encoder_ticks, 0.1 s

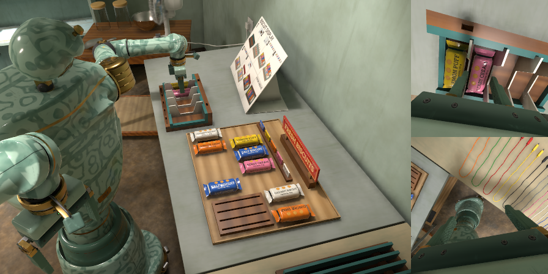R joints 141 57 -98 122 -102 125 -158, 370 -244 314, 0 0 -100, 0 -100 0, 110. L joints 112 146 -100 112 115 -110 41, 75 624 69, 1 1 -100, 62 -78 0, 49. Torso joints 275. Base. Camera 753 -400 838, -36 66 -66, 89 46 -3
3647,2702,928,3434,889,3472,247,110,3328,3709,911,3322,3354,798,2514,49,275,0,0,2048

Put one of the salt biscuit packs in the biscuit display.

3646,2701,928,3433,889,3472,248,110,3258,3689,994,3348,3444,765,2567,49,275,0,0,2048
